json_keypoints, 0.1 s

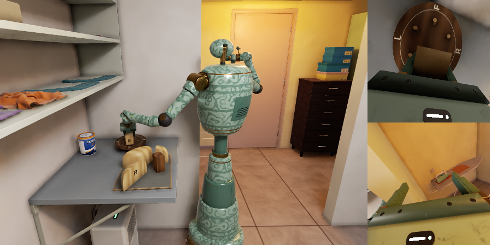R 322 -360 644, 86 50 -7, 48 -86 -18, 110. L 430 536 118, 44 -26 -86, -52 -85 0, 53. Base. Camera -1029 1234 718, 73 -61 -31, -65 -76 -1
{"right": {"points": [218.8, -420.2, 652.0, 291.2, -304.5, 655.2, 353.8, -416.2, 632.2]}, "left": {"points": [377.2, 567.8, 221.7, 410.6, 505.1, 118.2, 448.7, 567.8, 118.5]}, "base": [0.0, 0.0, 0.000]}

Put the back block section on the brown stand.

{"right": {"points": [219.1, -419.7, 652.0, 291.6, -304.0, 655.1, 354.1, -415.7, 632.2]}, "left": {"points": [377.2, 566.9, 204.7, 413.4, 509.6, 101.2, 444.9, 561.4, 101.3]}, "base": [0.1, -0.1, 0.000]}
